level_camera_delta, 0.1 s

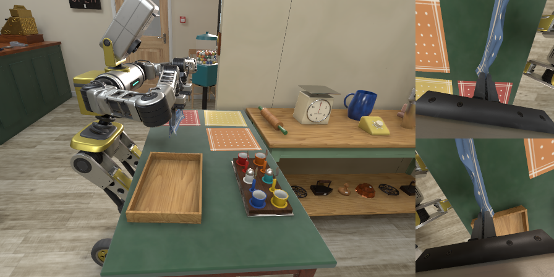R -136 397 895, 0 100 -1, 100 0 -8, 2. L -123 398 1085, 0 100 0, -100 0 7, 2. Base. Camera 543, 2 46 89, 100 -4 0

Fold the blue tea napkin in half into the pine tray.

R500500500500500500498 L500500500500500500498 B500500485
